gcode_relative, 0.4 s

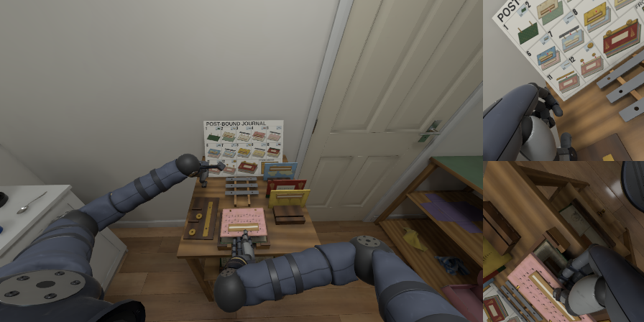R 396 100 77, 93 34 -16, -4 -32 -95, 0, tips 16 39 123, 21 53 125, 3 49 125, -12 47 121, -28 49 109. L 558 337 112, 5 1 -100, -94 -34 -5, 15, tips 17 -26 106, 17 -68 108, 6 -43 74, -10 -40 66, -22 -39 60. Base. Camera 131 28 631, 74 25 -63, 32 -95 0

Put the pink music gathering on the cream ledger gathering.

T1 G91 G1 X1.3 Y1.2 Z-7.7 A-1.0 B5.6 C-0.1 S0.0
T1 M100 (thumb) -1.3 -0.2 1.0
T1 M100 (middle) -0.4 -0.8 -0.9
T2 G91 G1 X30.5 Y-82.0 Z-18.5 A0.0 B0.0 C0.0 S15.3
